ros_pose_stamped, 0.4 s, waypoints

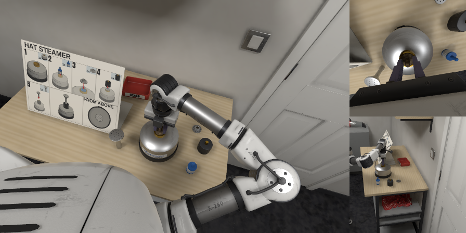R 576 97 930, 1 0 -100, 15 -99 0, 26. Base. Camera 223 -55 1548, 57 17 -81, 44 -89 12
pose: {position: {x: 0.5761, y: 0.0969, z: 0.9302}, orientation: {x: 0.997, y: 0.075, z: 0.003, w: 0.002}}
gripper: {position: 0.0257}
base: {forward: 0.0000, left: 0.0000, turn_left: 0.000}

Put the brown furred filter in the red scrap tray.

pose: {position: {x: 0.5760, y: 0.0970, z: 0.9312}, orientation: {x: 0.997, y: 0.075, z: 0.003, w: 0.002}}
gripper: {position: 0.0000}
